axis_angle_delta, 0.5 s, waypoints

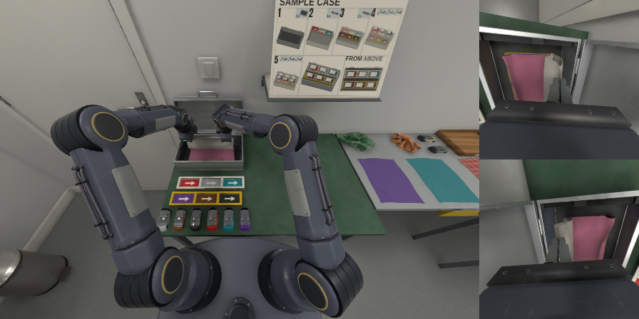R 647 63 122, 41 0 -91, -91 -1 -41, 2. L 647 245 123, 42 0 -91, 91 1 42, 2. Base. Head 0 52. Camera 49 1 706, 61 0 -79, 0 -100 0

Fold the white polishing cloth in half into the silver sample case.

right position: -3.0 0.0 -2.5; rotation: 0.15 -0.17 -0.97 0.5; gripper: 0.1
left position: -3.0 0.0 -2.5; rotation: 0.35 0.19 -0.92 0.6; gripper: 0.0
base: 0.0 0.0 0.0
